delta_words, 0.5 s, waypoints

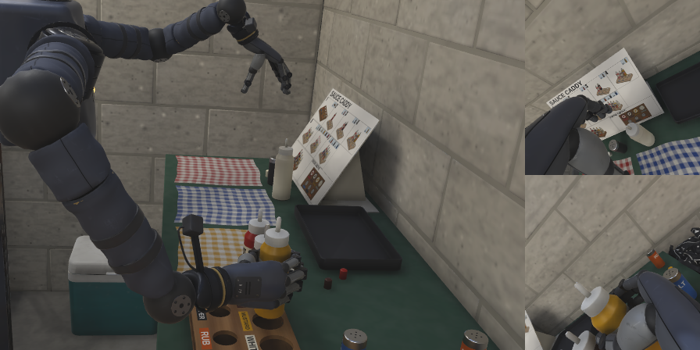R 65 442 870, 30 12 95, 95 -6 -29, 39, tips 15 16 124, 21 69 125, 4 70 125, -13 71 122, -29 70 109. L 35 287 1511, 0 100 0, -94 0 -34, 96, tips 15 12 123, 21 -106 124, 4 -106 125, -13 -107 122, -28 -104 102. Base. Camera 605, 3 33 94, 100 -9 0

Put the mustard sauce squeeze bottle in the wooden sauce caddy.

R down 19 close 15t502529493i500487497m500490497r500496499l501498500 L right 0 B500500500
